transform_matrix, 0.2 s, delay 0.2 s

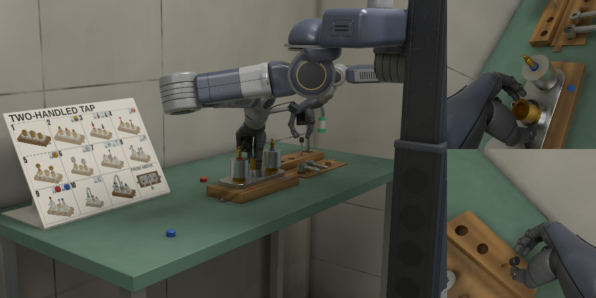R 483 -355 108, 0 0 -100, 98 19 0, 24, tips 15 27 125, 24 66 126, 6 67 125, -10 40 66, -21 39 59. L 399 4 87, 0 0 -100, -77 63 0, 54, tips 15 -12 124, 24 -81 125, 6 -81 125, -10 -41 66, -21 -39 59. Base. Camera -678 1372 487, 65 -74 -20, -75 -66 0
right matrix: -0.187 0.982 -0.001 0.483 0.982 0.187 -0.001 -0.355 -0.001 -0.002 -1.000 0.108; gripper: 0.024; thumb: 0.015 0.027 0.125; index: 0.024 0.066 0.126; middle: 0.006 0.067 0.125; ring: -0.010 0.040 0.066; little: -0.021 0.039 0.059
left matrix: -0.633 -0.774 -0.001 0.399 -0.774 0.633 -0.005 0.004 0.004 -0.002 -1.000 0.087; gripper: 0.054; thumb: 0.015 -0.012 0.124; index: 0.024 -0.081 0.125; middle: 0.006 -0.081 0.125; ring: -0.010 -0.041 0.066; little: -0.021 -0.039 0.059
base: 0.000 0.000 0.000

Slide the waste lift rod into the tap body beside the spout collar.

right matrix: -0.186 0.982 -0.002 0.482 0.982 0.186 -0.002 -0.355 -0.001 -0.002 -1.000 0.096; gripper: 0.009; thumb: 0.015 0.035 0.125; index: 0.024 0.056 0.126; middle: 0.006 0.059 0.126
left matrix: -0.634 -0.774 -0.003 0.399 -0.774 0.634 -0.005 0.003 0.005 -0.001 -1.000 0.123; index: 0.024 -0.080 0.125; middle: 0.006 -0.080 0.125
